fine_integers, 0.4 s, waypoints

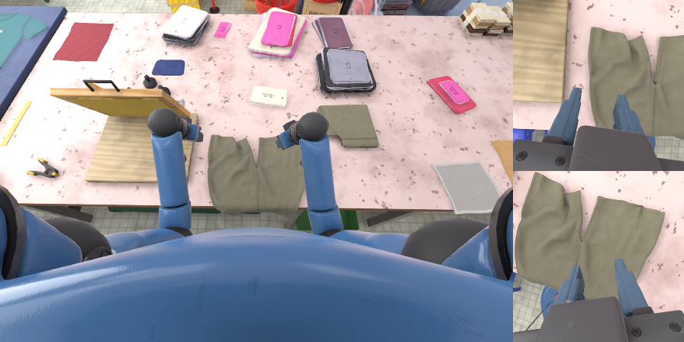R 493 -101 342, 39 17 -90, 46 -89 2, 40. L 510 227 342, 42 -3 -91, -13 -99 -3, 42. Base. Head 0 66. Camera 90 0 984, 41 0 -91, 0 -100 0
49278,-10102,34240,-29057,-7082,-6589,4042,51048,22671,34238,-30615,2092,-6698,4222,0,0,0,12,11519

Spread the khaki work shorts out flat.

51648,-8851,36288,-29304,-5770,-6536,4042,53606,22854,36288,-30702,-76,-6765,4222,7,-1,0,11,11518
